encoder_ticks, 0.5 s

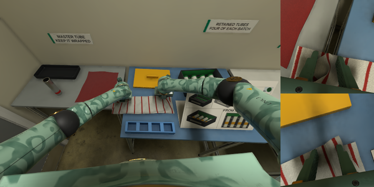R joints 64 20 -105 60 69 -63 90, 540 -199 21, 31 -16 -94, -21 -97 9, 36. L joints 46 3 -69 50 39 -73 73, 549 79 21, 41 12 -90, -2 -99 -14, 36. Torso joints 472. Base. Camera 102 -6 679, 58 -5 -81, -8 -100 0
2774,2278,857,2735,2829,1334,3077,36,2576,2087,1260,2622,2497,1215,2877,36,472,0,0,2048

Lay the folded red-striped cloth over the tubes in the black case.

2842,2336,845,2853,2879,1268,3115,36,2592,2145,1276,2758,2561,1096,2917,36,472,0,0,2048
